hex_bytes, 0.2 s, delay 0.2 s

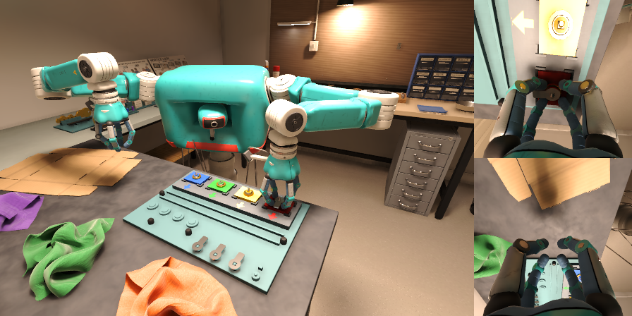R -352 279 646, -1 100 0, 97 1 25, 23, tips 0 -19 123, 19 0 123, 0 18 123, -19 0 124. L 99 375 499, -1 100 -1, -34 1 94, 30, tips 0 21 123, 21 0 123, 0 -22 123, -21 0 123. Base. Camera 1221, -1 46 89, 100 3 0

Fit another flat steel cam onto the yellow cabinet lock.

800800800800800800CF6800800800800800800800800800800800800806802746800800800C408007F28007F1800801800800800800800800800800800
